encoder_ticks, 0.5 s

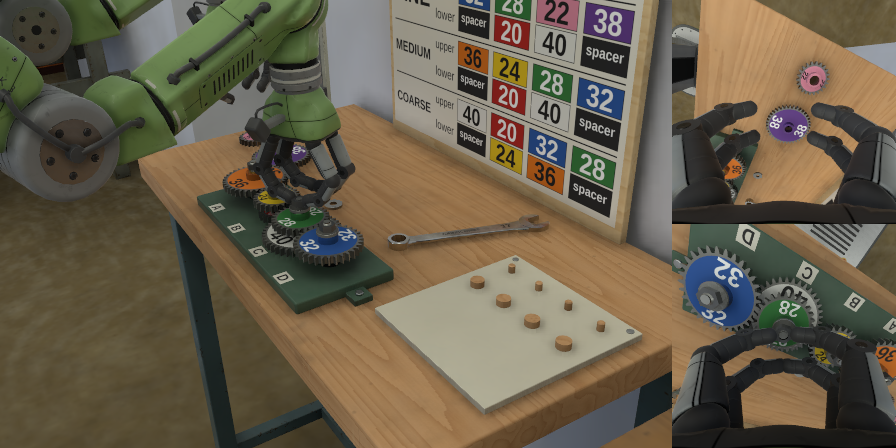R joints -15 -11 33 89 123 144 19, 432 -102 62, 0 0 -100, -48 88 0, 12, tips 18 -14 131, 18 14 131, -18 5 127, -18 -7 128. L joints 6 -11 51 73 120 147 -44, 479 240 105, 0 0 -100, 93 36 0, 55, tips 18 35 135, 18 -36 135, -18 -35 135, -18 35 135. Torso joints 809. Base. Camera 92 -864 466, 39 79 -47, 88 -47 -7
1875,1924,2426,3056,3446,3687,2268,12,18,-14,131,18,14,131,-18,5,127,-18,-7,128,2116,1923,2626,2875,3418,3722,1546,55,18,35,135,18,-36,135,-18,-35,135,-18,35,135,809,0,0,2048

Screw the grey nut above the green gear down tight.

1910,1972,2307,3151,3405,3739,2963,0,18,-8,127,18,2,125,-18,1,125,-18,-3,126,2116,1922,2627,2875,3418,3723,1545,55,18,35,135,18,-36,136,-18,-35,135,-18,35,135,809,0,0,2048
